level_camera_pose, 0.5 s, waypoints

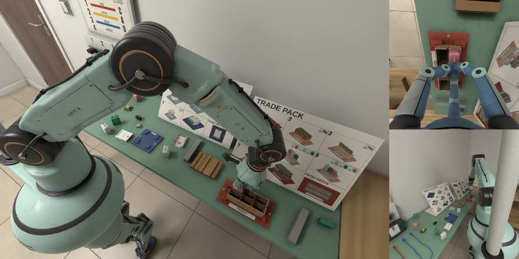R 185 617 303, -5 100 5, 85 2 52, 0, tips 0 -8 146, 7 4 147, -7 4 146. Base. Camera 1537, 2 73 68, 100 -2 0
R546654326495600505585502552000t500500500i500500500m500500500 B500500500

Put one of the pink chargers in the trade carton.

R546656326495600505585501552003t500498500i502501500m498501500
